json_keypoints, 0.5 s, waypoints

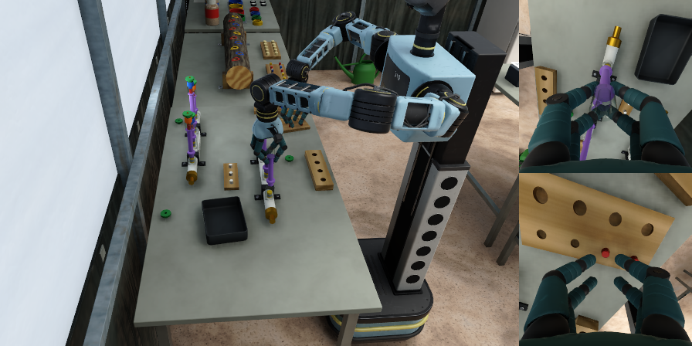R 358 -313 47, -1 0 -100, -86 -50 0, 24, tips 19 -20 131, 19 20 131, -19 20 131, -19 -20 131. L 511 132 191, -6 -2 -100, 97 25 -6, 9, tips 19 12 130, 19 -14 130, -19 -5 128, -19 5 128. Base. Camera 637 1142 904, -8 -79 -61, -100 8 2
{"right": {"points": [358.6, -313.3, 166.5, 377.2, -301.8, 46.4, 338.8, -324.1, 46.6], "thumb": [18.8, -20.2, 130.7], "index": [18.6, 20.4, 131.1], "middle": [-18.6, 20.2, 130.7], "ring": [-18.6, -20.4, 130.8]}, "left": {"points": [517.8, 133.4, 311.1, 525.1, 135.2, 190.5, 497.1, 127.8, 192.2], "thumb": [19.1, 11.6, 129.7], "index": [18.6, -13.6, 130.2], "middle": [-18.6, -5.1, 127.9], "ring": [-18.6, 4.8, 128.0]}, "base": [0.0, 0.0, 0.000]}

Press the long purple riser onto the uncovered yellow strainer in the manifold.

{"right": {"points": [358.6, -313.3, 166.5, 377.2, -301.8, 46.5, 338.7, -324.2, 46.6], "thumb": [18.8, -20.6, 130.7], "index": [18.6, 20.5, 131.1], "middle": [-18.6, 20.3, 130.6], "ring": [-18.6, -20.0, 130.8]}, "left": {"points": [513.1, 130.9, 294.2, 519.4, 133.4, 174.0, 500.1, 128.3, 174.5], "thumb": [19.0, -8.5, 119.6], "index": [18.6, 20.3, 109.2], "middle": [-18.6, 20.4, 110.3], "ring": [-18.6, -20.3, 111.0]}}
